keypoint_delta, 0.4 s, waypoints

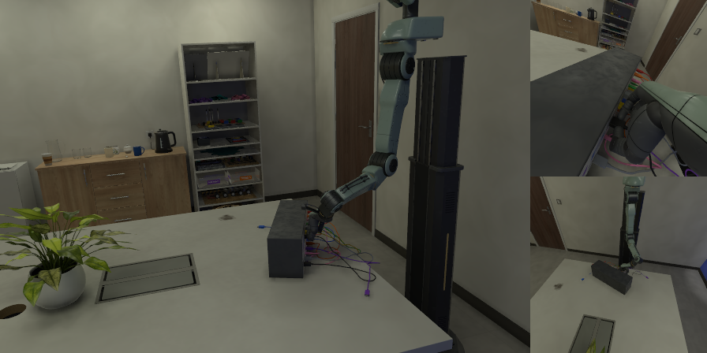R 149 708 1596, -32 95 6, 9 -3 100, 6, tips 20 38 129, 24 71 131, 8 54 76, -13 51 67. Base. Camera 1574, -1 26 97, 100 5 0

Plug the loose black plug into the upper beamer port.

R499500500501499501499500489t500499500i500499500m500500500r500500500 B500500500
